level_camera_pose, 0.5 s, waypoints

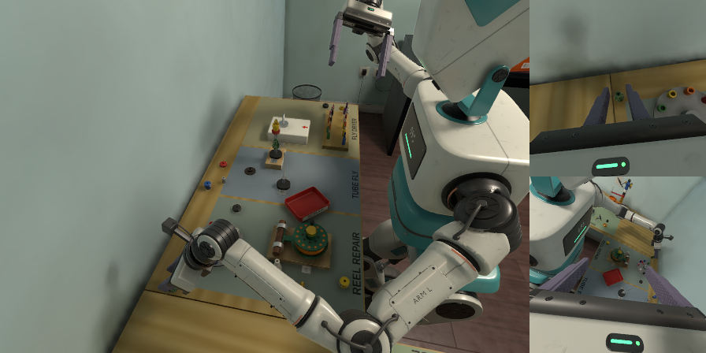R 237 334 768, -21 62 -76, -96 -28 4, 128. L -247 678 360, -59 80 12, 21 0 98, 37. Base. Camera 729, -1 69 73, 100 2 0
R559584442479562424404472504128 L438669340441580512521500598037 B500500500

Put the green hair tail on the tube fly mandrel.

L438670340441580512521500598008
